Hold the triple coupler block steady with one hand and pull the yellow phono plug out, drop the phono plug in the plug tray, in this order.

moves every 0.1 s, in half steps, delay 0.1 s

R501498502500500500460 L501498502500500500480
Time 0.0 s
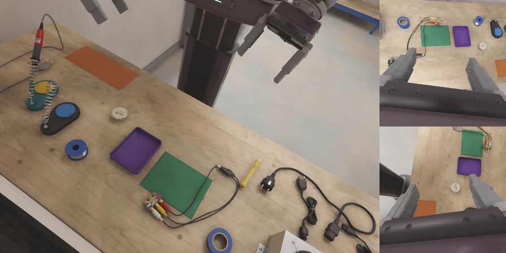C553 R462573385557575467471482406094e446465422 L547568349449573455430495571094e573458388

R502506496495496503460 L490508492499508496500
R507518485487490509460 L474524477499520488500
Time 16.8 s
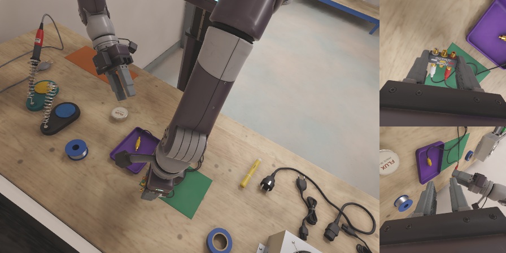C553 R473614355544559432575434491028e451511401 L496633301479598501513501599049e528523340

L513500486487546475500
L515502487489548474500
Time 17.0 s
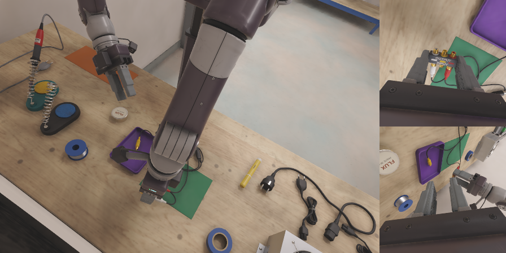C553 R473614355544559432575434491028e451511401 L497634299488599499531505595049e526524341

L514506485490550475500
L513516486494546477500
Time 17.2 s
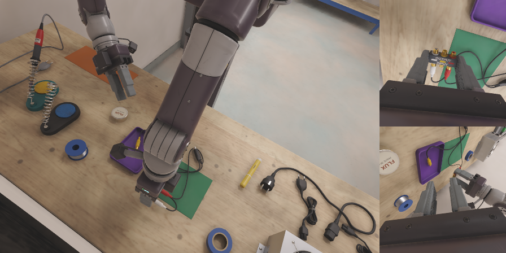C553 R473614355544559432575434491028e451511401 L499634297497600497549505587049e525525341

L510530490496534483500
L507542495498522489500
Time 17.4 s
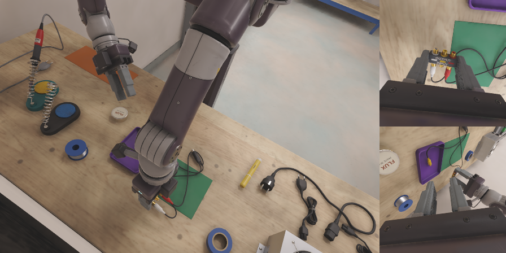C553 R473614355544559432575434491028e451511401 L500636295504600495562502578049e523529342

L504540499499512496500
L501532502499504498518
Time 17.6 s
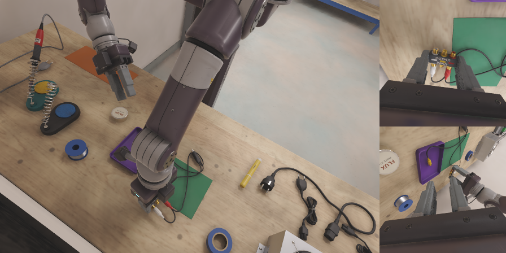C553 R473614355544559432575434491028e451511401 L500641295506600495568500574049e523536343

L501518502
hold
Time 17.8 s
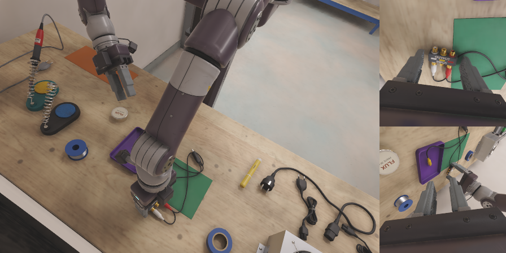C553 R473614355544559432575434491028e451511401 L500645295507600495568499573067e523541344

hold
hold
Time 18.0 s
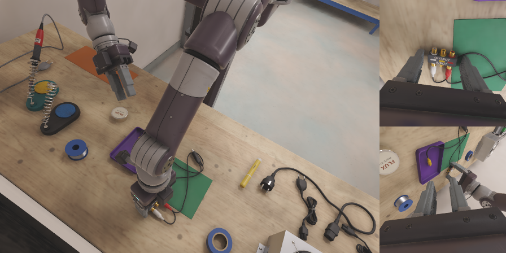C553 R473614355544559432575434491028e451511401 L500645295507600494568500573067e523542344

hold
hold
L501480504
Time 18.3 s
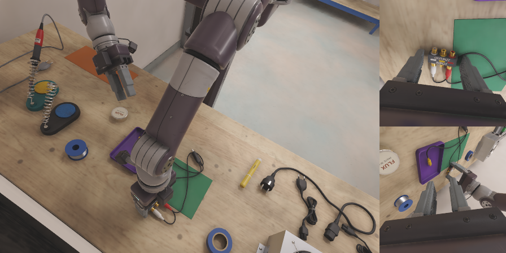C553 R473614355544559432575434491028e451511401 L500645295507600494568500573068e523542344

L499462506
L500444510
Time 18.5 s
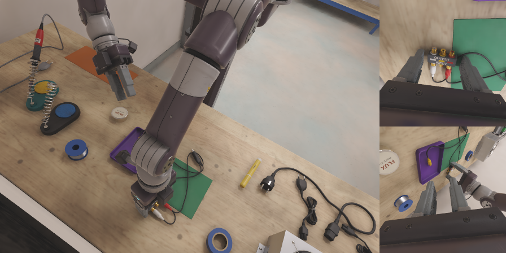C553 R473614355544559432575434491028e451511401 L500644295507600494568500573067e523540344

L503434515
L508428522
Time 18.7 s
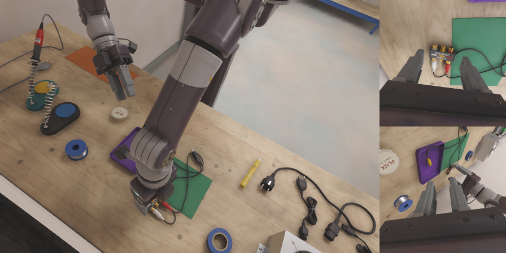C553 R473614355544559432575434491028e451511401 L500638296506600494568500573067e522533343

L515432529
L516440530
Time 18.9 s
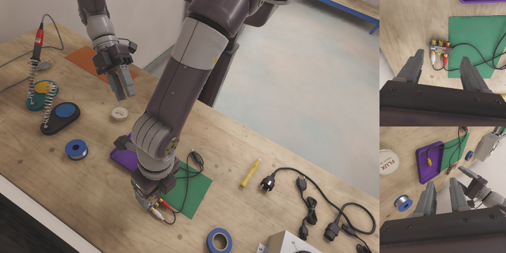C553 R473614355544559432575434491028e451511401 L501631297506600493568501573067e522523343

L514452527
L510472518
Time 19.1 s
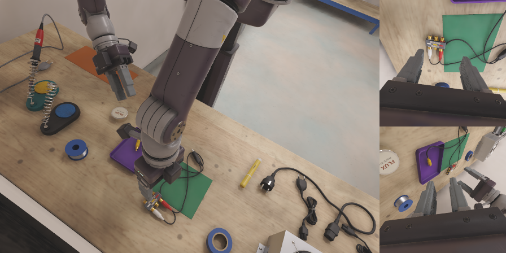C553 R473614355544559432575434491028e451511401 L502625300506600493568501573067e522514344

L505488507
hold
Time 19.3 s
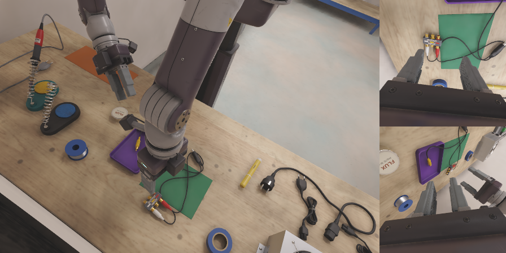C553 R473614355544559432575434491028e451511401 L503621302506600493568501573067e523510344

L501498502
hold
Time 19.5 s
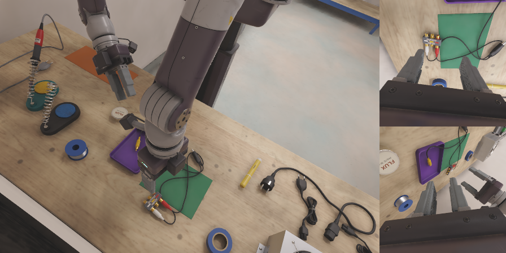C553 R473614355544559432575434491028e451511401 L503621302506600494568500573067e523510344

hold
hold
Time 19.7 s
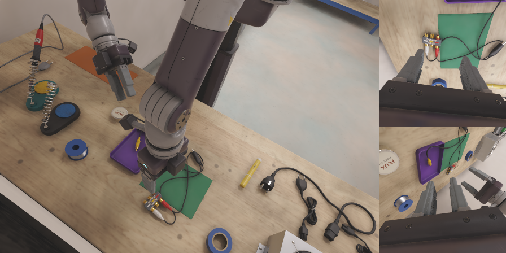C553 R473614355544559432575434491028e451511401 L503621302507600494568500573067e523510344

hold
hold
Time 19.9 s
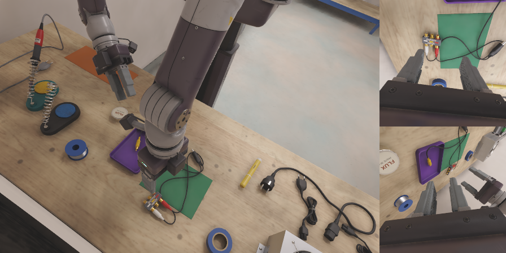C553 R473614355544559432575434491028e451511401 L503621302507600494568500573067e523510344

hold
hold
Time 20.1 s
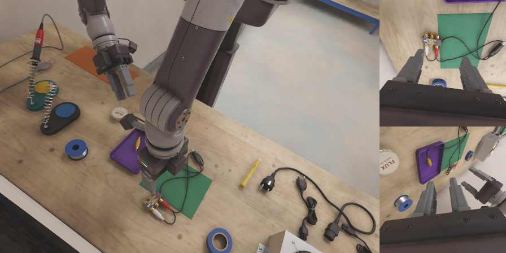C553 R473614355544559432575434491028e451511401 L503621302507600494568500573067e523510344

hold
hold
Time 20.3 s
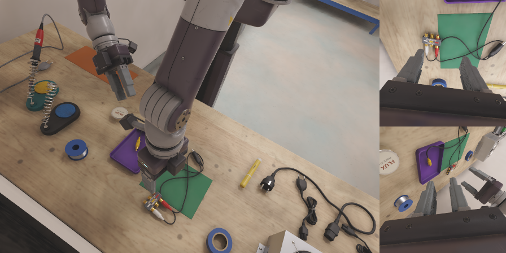C553 R473614355544559432575434491028e451511401 L503621302507600494568500573067e523510344

done
